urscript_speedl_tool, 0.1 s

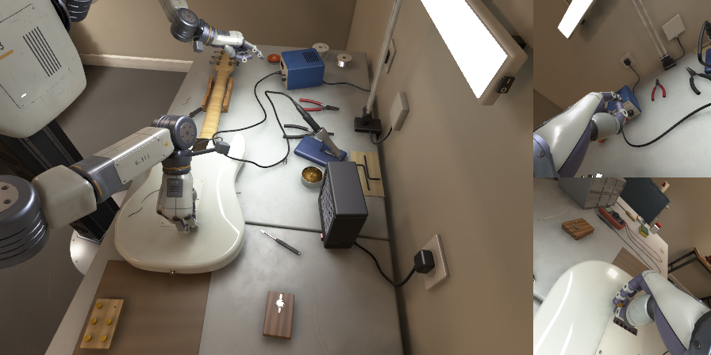R -181 636 357, 1 100 1, -3 1 -100, 2, tips 14 36 124, 24 51 125, 6 56 126, -11 43 56, -22 42 51. L -79 579 938, 36 93 9, -90 37 -22, 0, tips 33 -78 94, 29 -110 121, 5 -40 64, -10 -37 59, -22 -37 54. Base. Camera 716, 0 79 61, 100 0 0

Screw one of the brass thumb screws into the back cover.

speedl(in_tool([0.000, 0.000, 0.000, 0.00, 0.00, 0.00]), a=5) # right
rq_move(255) # right
set_thumb([-0.008, -0.035, 0.010]) # right
set_index([0.004, 0.013, 0.005]) # right
set_middle([0.003, 0.025, 0.014]) # right
set_ring([0.000, 0.000, 0.000]) # right
set_little([0.000, 0.000, 0.000]) # right
speedl(in_tool([0.000, 0.000, 0.000, 0.00, 0.00, 0.00]), a=5) # left
rq_move(255) # left
set_thumb([0.000, 0.000, 0.000]) # left
set_index([0.000, 0.000, 0.000]) # left
set_middle([0.000, 0.000, 0.000]) # left
set_ring([0.000, 0.000, 0.000]) # left
set_little([0.000, 0.000, 0.000]) # left
set_base([0.000, 0.000, 0.00])
